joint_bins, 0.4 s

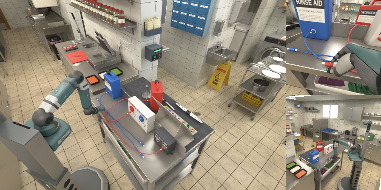R joints 6 65 120 -56 49, 565 -18 15, 42 41 -81, 73 -69 3, 10, tips 16 29 124, 15 65 125, 7 44 75. Torso joints 812. Base. Camera -338 -803 1138, 72 26 -64, 34 -94 1

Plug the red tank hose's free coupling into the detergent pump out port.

128 128 128 128 128 5 128 133 128 129 122 128 128 128 128 128 128 128 128
